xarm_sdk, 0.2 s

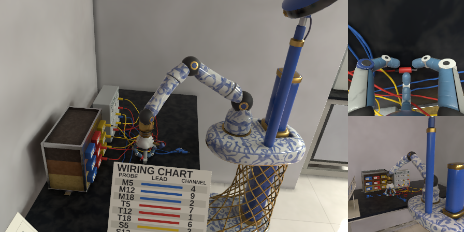R 567 100 8, 1 -2 -100, 88 48 0, 28, tips 0 -23 133, 20 12 132, -17 11 130. Base. Camera 678 1334 990, -17 -85 -50, -99 15 7
arm.set_servo_cartesian([567.1, 100.1, 8.2, 179.9, 1.7, 118.7])
arm.set_gripper_position(167)
arm.move_thumb(0.0, -22.7, 132.7)
arm.move_index(19.6, 11.7, 132.3)
arm.move_middle(-17.0, 11.1, 129.6)
base.move(0.0, 0.0, 0.0)

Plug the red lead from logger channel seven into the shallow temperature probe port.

arm.set_servo_cartesian([567.0, 99.2, -4.1, 180.0, 1.7, 118.6])
arm.set_gripper_position(107)
arm.move_thumb(0.0, -16.7, 132.7)
arm.move_index(12.6, 7.7, 132.3)
arm.move_middle(-12.0, 7.1, 132.6)
